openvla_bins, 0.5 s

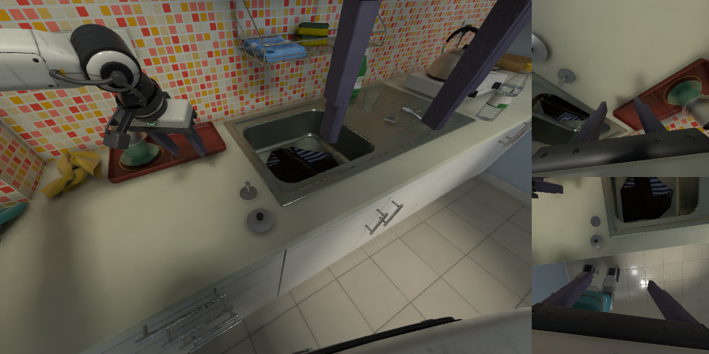R 140 -64 224, 0 70 72, 98 -14 14, 128. L -202 -70 496, 2 33 95, -100 -5 4, 63. Base. Head -12 46. Camera 430, 0 -70 -72

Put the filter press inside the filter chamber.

128 128 128 128 128 128 255 195 160 122 128 146 146 111 128 128 128 128 128
